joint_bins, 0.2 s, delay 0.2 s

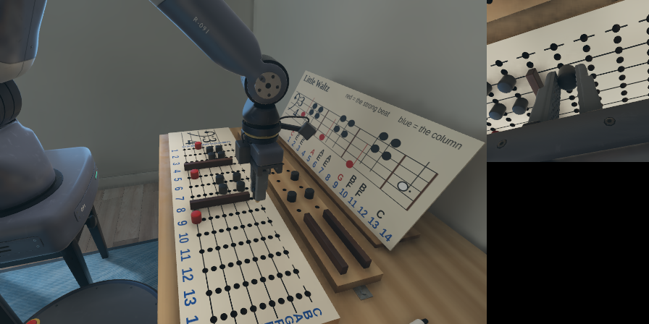R joints 10 45 89 0 46 -10, 513 -82 66, 0 0 -100, -1 -100 0, 20. Torso joints 506. Base. Camera 359 -481 383, 25 83 -50, 96 -28 1

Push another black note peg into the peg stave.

132 134 133 128 117 124 0 128 128 128 128
